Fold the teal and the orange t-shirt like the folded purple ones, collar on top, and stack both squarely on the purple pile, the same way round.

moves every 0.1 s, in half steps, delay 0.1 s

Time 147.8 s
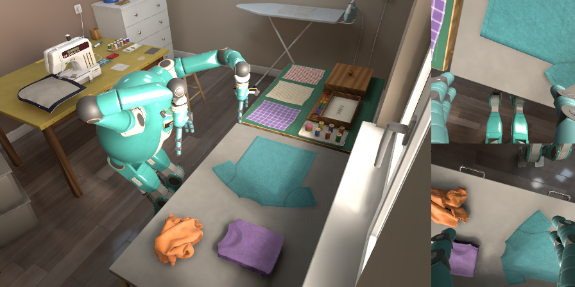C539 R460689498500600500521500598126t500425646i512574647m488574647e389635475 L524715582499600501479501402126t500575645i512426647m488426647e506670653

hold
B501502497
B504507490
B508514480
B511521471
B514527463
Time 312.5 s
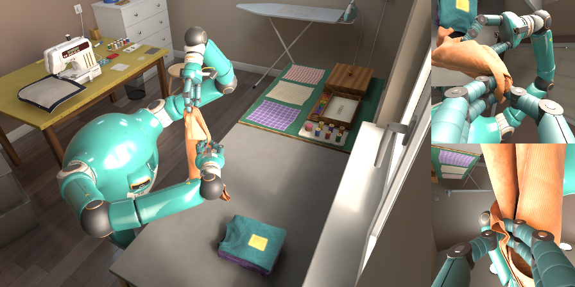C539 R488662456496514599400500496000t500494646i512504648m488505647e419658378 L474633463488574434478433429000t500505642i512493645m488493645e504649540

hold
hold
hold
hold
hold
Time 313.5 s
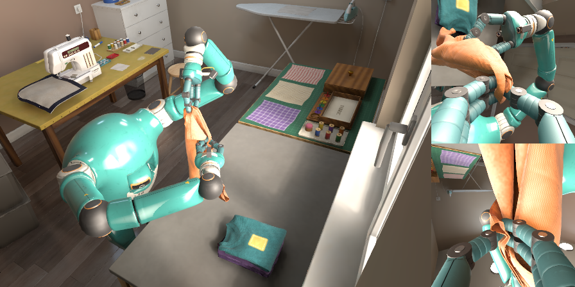C539 R488659454497515599400500497000t500494646i512504648m488505647e417656378 L474633464488574434478433429000t500505642i512493645m488493645e504649541

R502454478492510500500e484464506 L492504514
R500456480492510500500 L492504514
R498456484492510500500 L492502514
R498456486492510500500 L496502514
R498458494492510502500 L498504514
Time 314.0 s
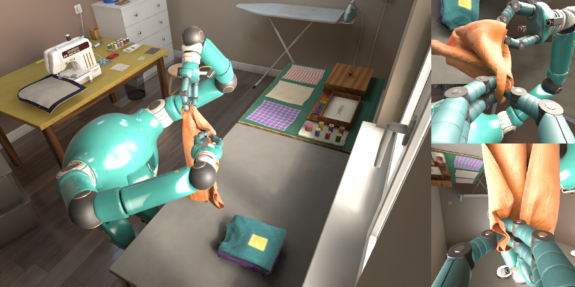C539 R488647449506523597400500506000t500494646i512504648m488505647e412647379 L471634468488574434478433429000t500505642i512493645m488493645e504650543

R496458498490510502500 L500504514
R492456502490512500500 L500506514
R488458502492514500500 L500506514
R482460506492514502500 L500506514
R478460508490514502500 L502508516
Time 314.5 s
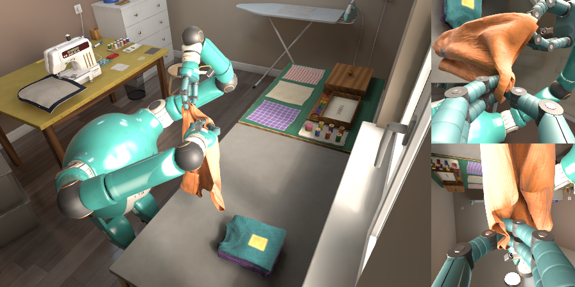C539 R487637448515530594401500516000t500494646i512504648m488505647e408641380 L471635471488574434478433429000t500505642i512493645m488493645e505651546

R472460510490514502500 L502508516
R468460512492514502500 L502508516
R464460514492514502500 L502510514
R464462516490514502500e468482500 L504510514
R470468514492510502500e480494498 L504508512
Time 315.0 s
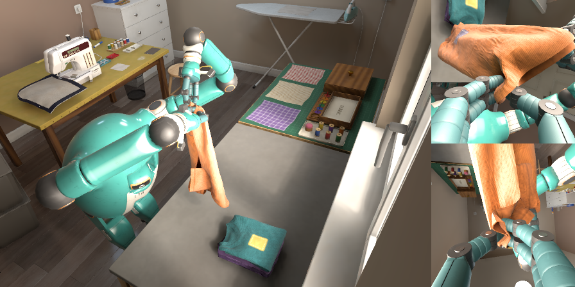C539 R478625452528539588405500530000t500494646i512504648m488505647e396632381 L472638476488574434478433429000t500505642i512493645m488493645e505654551

R478478510496508502500e490498498 L502506510
R488490506
L500500502
hold
hold
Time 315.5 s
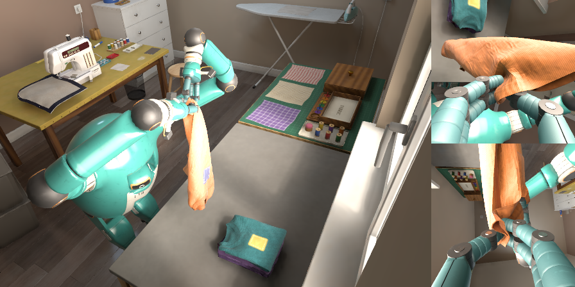C539 R474621453532542585406500535000t500494646i512504648m488505647e394632381 L472639477488574434478433429000t500505642i512493645m488493645e506655552

hold
hold
hold
hold
hold
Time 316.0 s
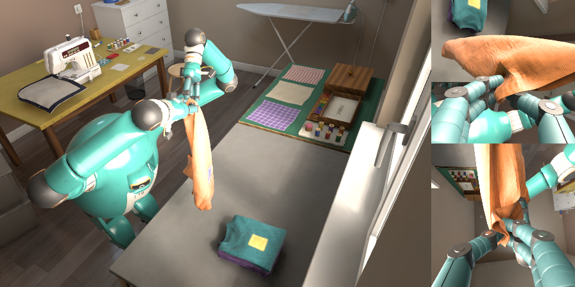C539 R474621453532542585406500535000t500494646i512504648m488505647e394632381 L472639477488574434478433429000t500505642i512493645m488493645e506655552

hold
hold
hold
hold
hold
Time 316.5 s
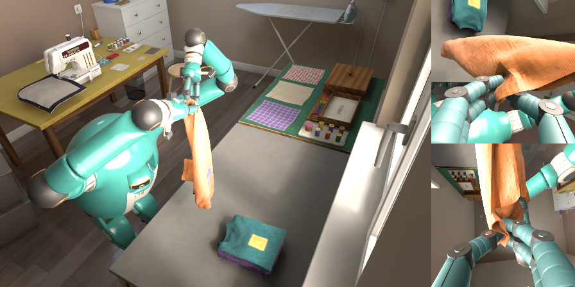C539 R474621453532542585406500535000t500494646i512504648m488505647e394632381 L472639477488574434478433429000t500505642i512493645m488493645e506655552

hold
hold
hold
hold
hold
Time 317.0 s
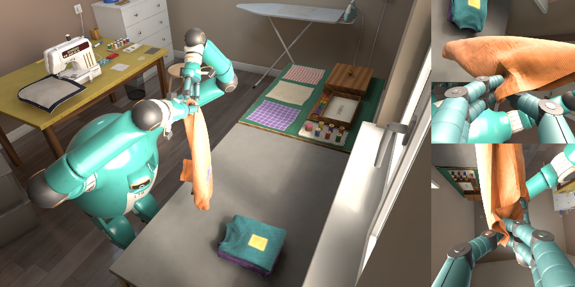C539 R474621453532542585406500535000t500494646i512504648m488505647e394632381 L472639477488574434478433429000t500505642i512493645m488493645e506655552

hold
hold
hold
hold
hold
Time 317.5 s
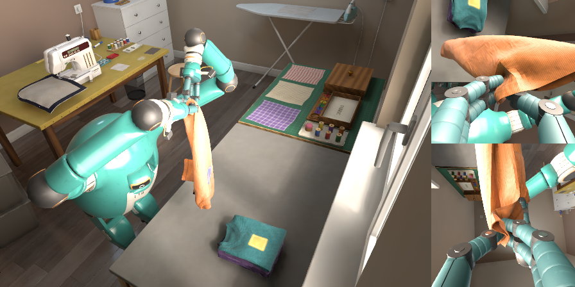C539 R474621453532542585406500535000t500494646i512504648m488505647e394632381 L472639477488574434478433429000t500505642i512493645m488493645e506655552

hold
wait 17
Lt500490495i500510495m500510496
Lt500501500i500501499m500501500
L500502500t500511503i500492501m500492502
Lt500513503i500491501m500491501
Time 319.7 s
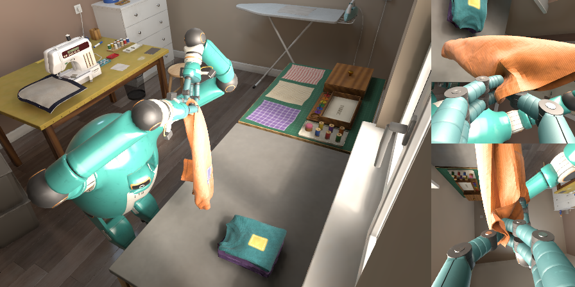C539 R474621453532542585406500535000t500494646i512504648m488505647e394632381 L472639477488574434478433429000t500506643i512492645m488492645e506655552

Lt500512502i500490501m500490501
Lt500505501i500496501m500496501
Lm500499500
Lt500503500i500496500m500496500
L500500502
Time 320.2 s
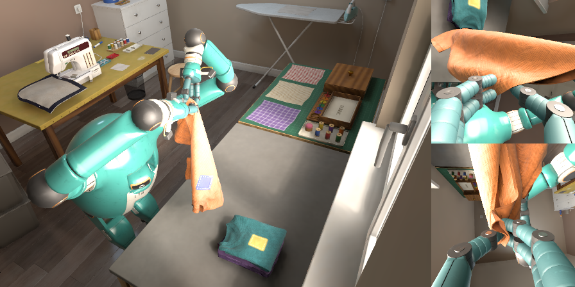C539 R474621453532542585406500535000t500494646i512504648m488505647e394632381 L472639477488574434478433429019t500519645i512483647m488483647e506655552

Lt500503500
hold
Lt500504500i500497500m500497500
Lt500505500i500496500m500496500
Lt500504500
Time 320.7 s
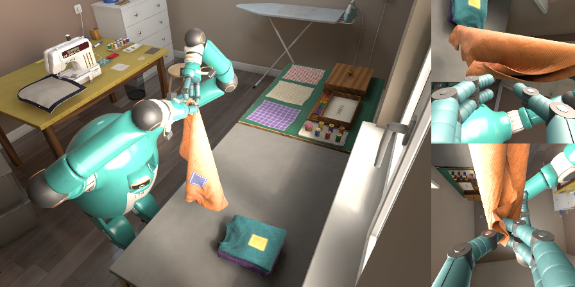C539 R474621453532542585406500535000t500494646i512504648m488505647e394632381 L472639478488574434478433429029t500524645i512478647m488478647e506655553

hold
Lt500503500i500497500m500496500
L500502500t500504500i500495500m500495500
hold
hold
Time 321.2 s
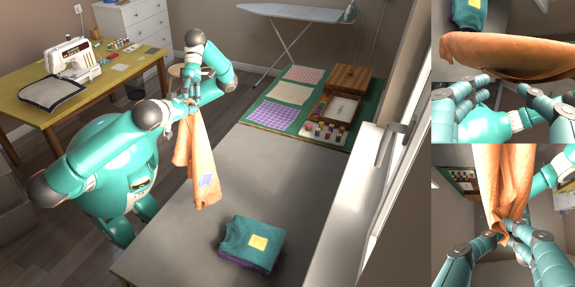C539 R474621453532542585406500535000t500494646i512504648m488505647e394632381 L472639478488574434478433429040t500529645i512472647m488472647e506655553

L500500502t500503500i500497500m500497500
Lt500505500i500495500m500496500
Li500496500m500496500
hold
hold
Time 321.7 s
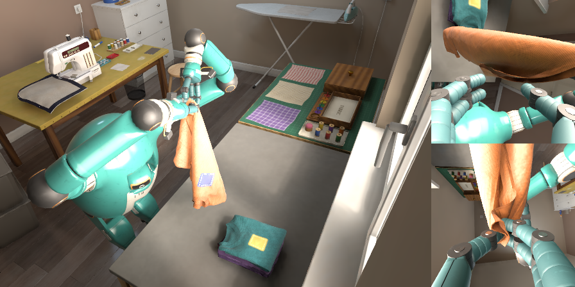C539 R474621453532542585406500535000t500494646i512504648m488505647e394632381 L472639478488574434478433429049t500534645i512467647m488468647e506655553

hold
hold
hold
hold
hold
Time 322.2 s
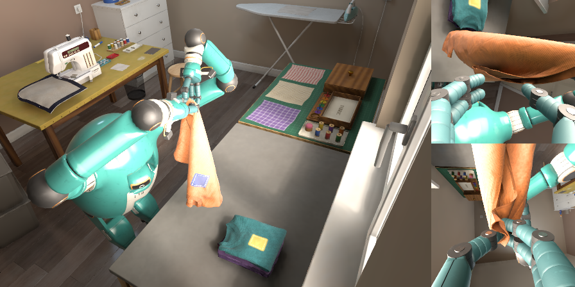C539 R474621453532542585406500535000t500494646i512504648m488505647e394632381 L472639478488574434478433429050t500534645i512467647m488467647e506655553

hold
hold
hold
hold
L504492512
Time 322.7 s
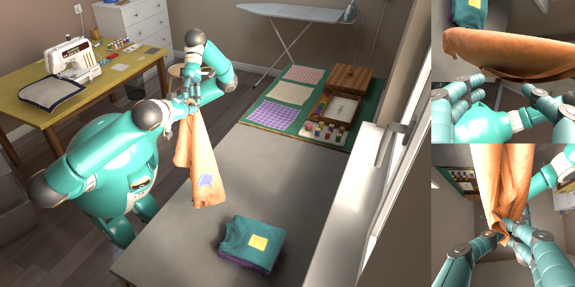C539 R474621453532542585406500535000t500494646i512504648m488505647e394632381 L472639478488574434478433429050t500534645i512467647m488467647e506655553

L506486528
L509480544
L513478552e485492548
L515484552500498502500e479492564
L517494548500496508500t500499500i500501500m500501500e481504562
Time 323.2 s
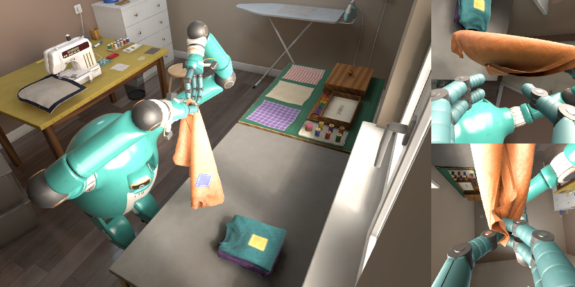C539 R474621453532542585406500535000t500494646i512504648m488505647e394632381 L475634489488574434479433429050t500534645i512467647m488467647e503654563

L521506546498490516500e487522558
L523516544498486524500e485534566
L525526542498484528500t500499500e479540574
L529534540498484528500e469540580
L530540536496484528500t500496499i500503499m500503499e457534583
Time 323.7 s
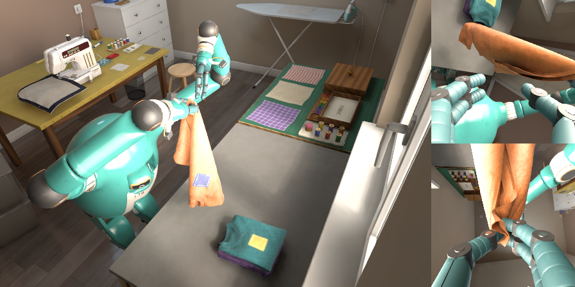C539 R474621453532542585406500535000t500494646i512504648m488505647e394632381 L482639501481569430502429430048t500533645i512468647m488468647e497662582

L528542530496486528500t500499500i500501500m500501500e431514595
L524540520498486526500t500497500i500503500m500503500e405482595
L518536512500488522500t500500501i500500501m500500501e379442578
L516534506500488522500i500501500m500501500e377424552
L520538504500488526500e414448529
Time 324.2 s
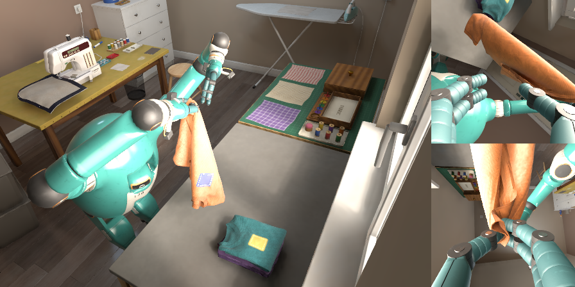C539 R474621453532542585406500535000t500494646i512504648m488505647e394632381 L487650506474562426528431433044t500531646i512470647m488470647e471654603

L522542506500488528500
L522548506502488530500t500499500
L520550504502488530500i500501500m500501500
L518552502502488530500
L518554500502488530500t500499499
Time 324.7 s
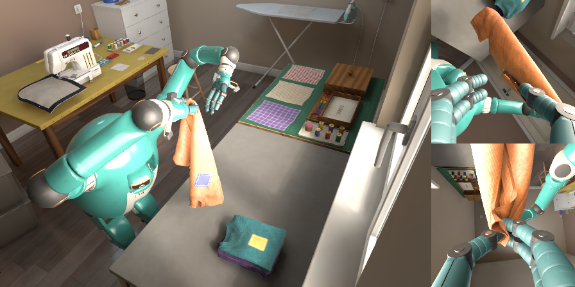C539 R474621453532542585406500535000t500494646i512504648m488505647e394632381 L493662507467554422553442438043t500531646i512471646m488471646e463651605

L518554500502488530500i500501500m500501500
L518554500502488530500t500498499
L514554498502488530500t500495499i500503499m500503499
L512552498502490530500t500499500i500501500m500501500
L510550496504492530500t500497500i500503500m500503500
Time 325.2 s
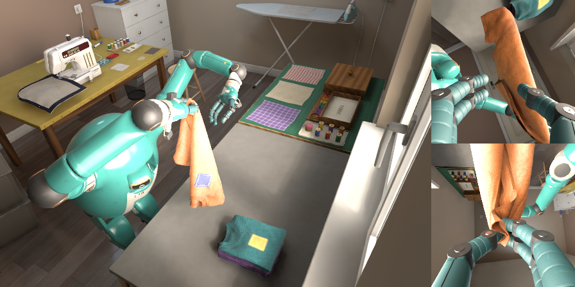C539 R474621453532542585406500535000t500494646i512504648m488505647e394632381 L497676507461544419573461444037t500527645i512473646m488473646e465651605

L510548494508492530500t500501501i500500501m500500501
L508548492508492532500
L506548490508494532500
L506548488508494530500
L506544486508494528500
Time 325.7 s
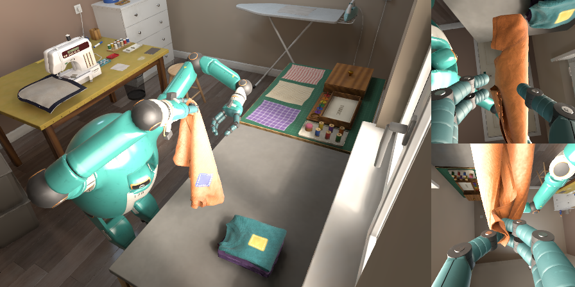C539 R474621453532542585406500535000t500494646i512504648m488505647e394632381 L498688505455538419583486447038t500528646i512473647m488473647e470655604

L502534488506494522500
L500522492504496514500
hold
L500502500
hold
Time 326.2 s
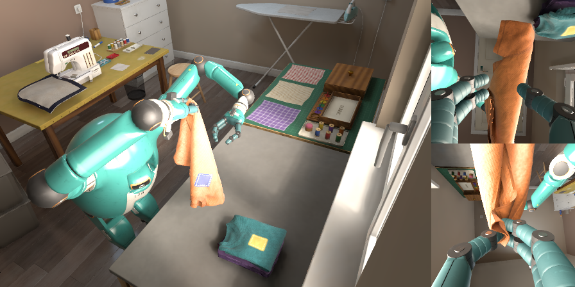C539 R474621453532542585406500535000t500494646i512504648m488505647e394632381 L499694503453534419586500450038t500528646i512473647m488473647e475659603

hold
hold
hold
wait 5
B499504500
B499509500
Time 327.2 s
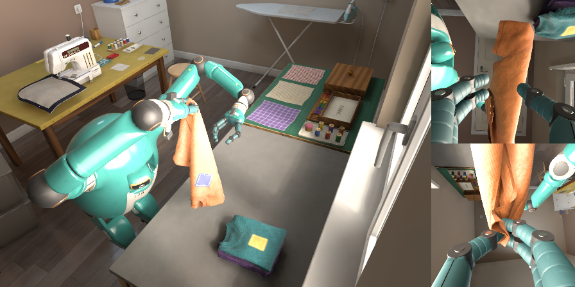C539 R474621453532542585406500535000t500494646i512504648m488505647e394632381 L499694503453534419586500450038t500528646i512473647m488473647e475659603

B498515500
B497520500
B497525500
B496529500
B496532500
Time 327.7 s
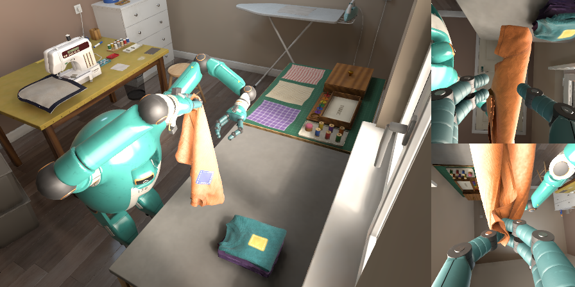C539 R477621461532542585406500535000t500494646i512504648m488505647e397632389 L502694510453534419586500450038t500528646i512473647m488473647e478659611

B495534499
B495535499
B495536500
B495536500
B495536500
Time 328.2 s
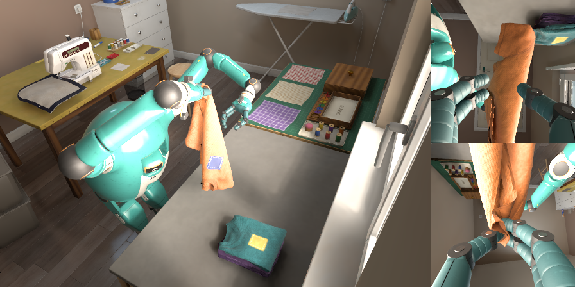C539 R484621479532542585406500535000t500494646i512504648m488505647e404632406 L509694528453534419586500449038t500528646i512473647m488473647e486659628

B496534500
B496531500
B496528499
B497524499
B498520500
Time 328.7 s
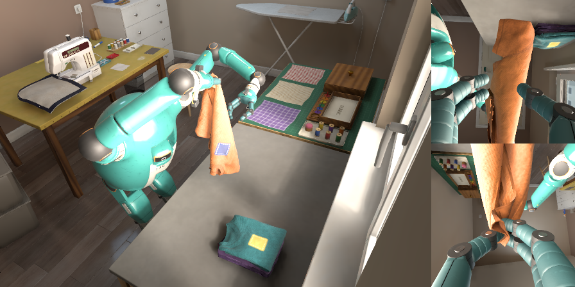C539 R492621495532542585406500535000t500494646i512504648m488505647e411632423 L516694544453534419586500449038t500528646i512473647m488473647e493659644

B498515500
B498509500
B499504500
hold
hold
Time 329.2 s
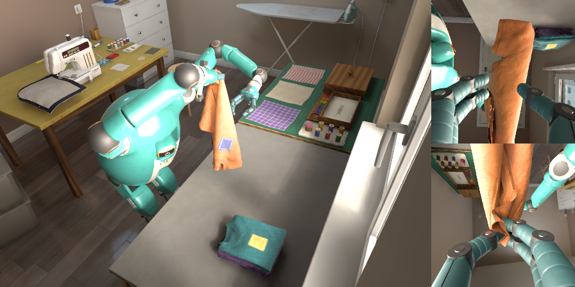C539 R494621502532542585406500535000t500494646i512504648m488505647e414632429 L519694551453534419586500449038t500528646i512473647m488473647e495659651

hold
hold
hold
hold
hold
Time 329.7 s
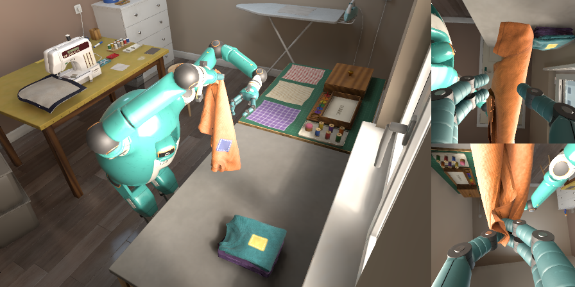C539 R494621502532542585406500535000t500494646i512504648m488505647e414632429 L519694551453534419586500449038t500528646i512473647m488473647e495659651

hold
hold
hold
hold
hold
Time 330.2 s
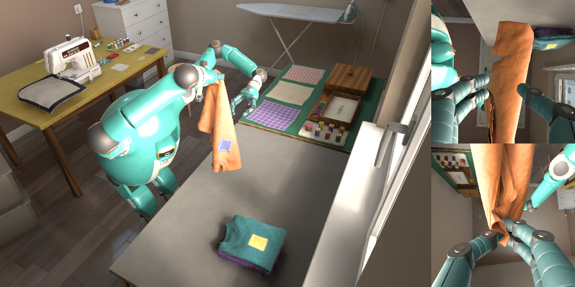C539 R494621502532542585406500535000t500494646i512504648m488505647e414632429 L519694551453534419586500449038t500528646i512473647m488473647e495659651

hold
hold
hold
R506500496500502500500 L500496494498498500500
R514500490500504500500e508506498 L500490488496496502500i500501500m500501500
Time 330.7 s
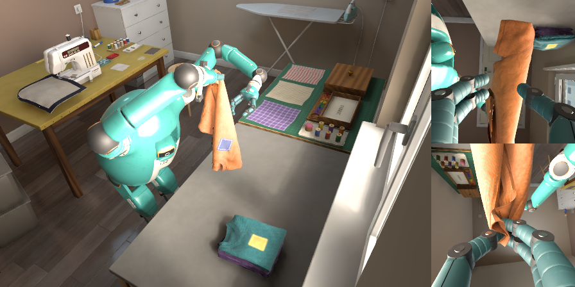C539 R494621502532542585406500535000t500494646i512504648m488505647e414632429 L519694551453534419586500449038t500528646i512473647m488473647e495659651

R522500484500508500500e514512496 L500484482496492502500
R526500482500510500500e516512496 L500482478494490504500
R528500480500510500500 L500480474492490504500
R528498480500510500500 L500478474492490504500t500499500
R530500480500510500500 L500480474492490504500
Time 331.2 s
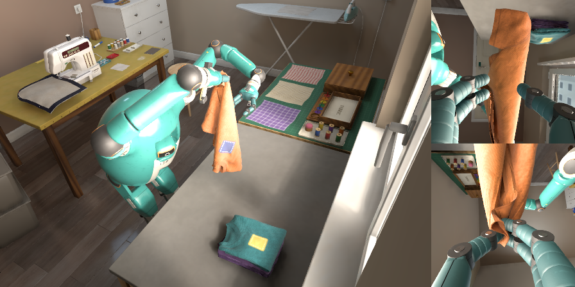C539 R501621497538542582409500542000t500494646i512504648m488505647e417634429 L519690545458528414590499456037t500528646i512474647m488474647e495659651

R530500480500510500500 L500480474492490502500
R528500480500510500500 L500480474492490502500
R528500478500510500500 L500478476492490504500i500501500m500501500
R530500478500510500500 L500478474492490504500
R530500480500510500500 L502480474494490504500
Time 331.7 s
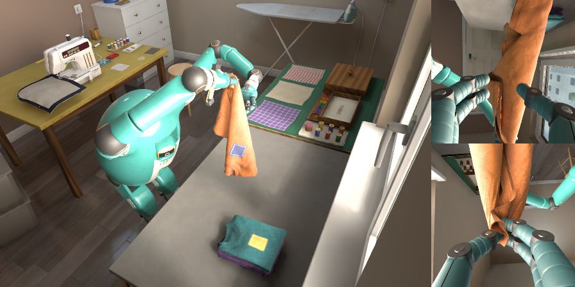C539 R508621492545542579413500550000t500494646i512504648m488505647e419634430 L519684538465522409593499464036t500527646i512474647m488474647e495659651

R528500480500510500500 L500480474494490504500
R526500480500510500500 L500480476492490502500
R522500484500508498500 L500484480494492502500
R518500490500506498500 L500488486496494502500
R510500494500504500500 L500494492
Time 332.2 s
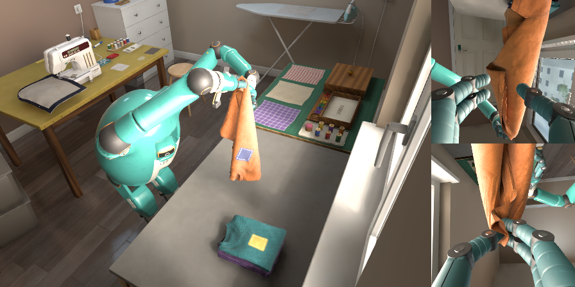C539 R516621487551542575418500557000t500495646i512504648m488505647e422634431 L520679532472515405596500472035t500527646i512474647m488474647e497660650

L500498498
hold
hold
hold
hold
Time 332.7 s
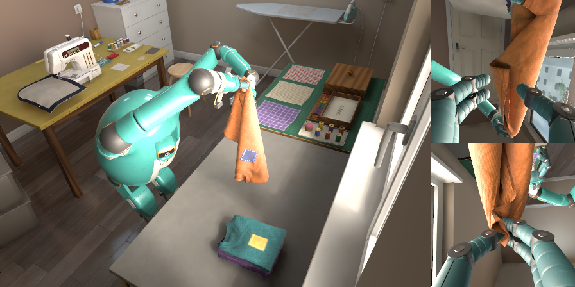C539 R517621486553542574419500558000t500495646i512504648m488505647e422634432 L520678531474514405596500473035t500527646i512474647m488474647e497660650

hold
hold
hold
hold
hold
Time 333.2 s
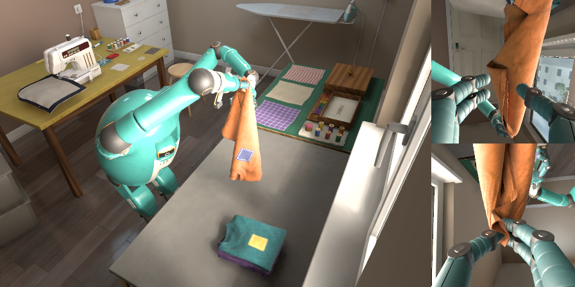C539 R517621486553542574419500558000t500495646i512504648m488505647e422634432 L520678531474514405596500473035t500527646i512474647m488474647e497660650

hold
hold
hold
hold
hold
